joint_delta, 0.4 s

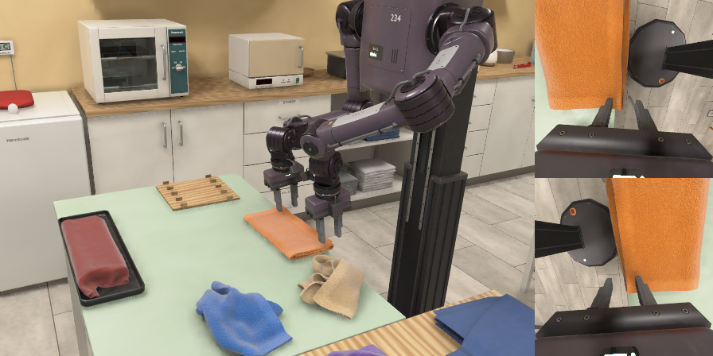R joints -10 -2 -14 100 -14 -98 -61, 355 -106 837, -13 0 -99, 99 -1 -13, 40. L joints 68 30 -109 96 -65 -16 65, 344 109 838, -14 0 -99, -99 0 14, 40. Torso joints 856. Base. Camera 1045 1099 1482, -43 -82 -38, -89 45 2

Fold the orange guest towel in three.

R498500500502500499500500 L500501500503499499502500
